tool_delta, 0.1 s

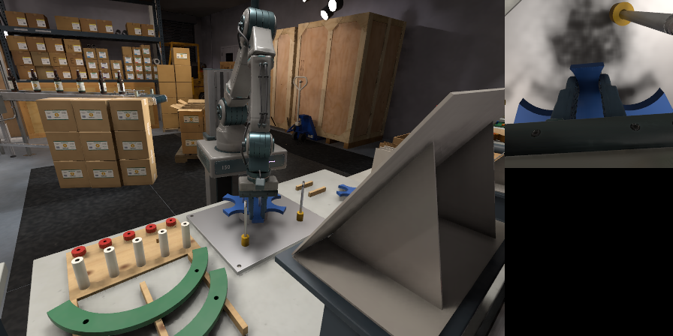R 22 412 672, 0 100 0, -99 0 -11, 25. Base. Camera 470, 1 36 93, 100 -2 0

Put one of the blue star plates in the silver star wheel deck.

R500500505500499500476 B500500500
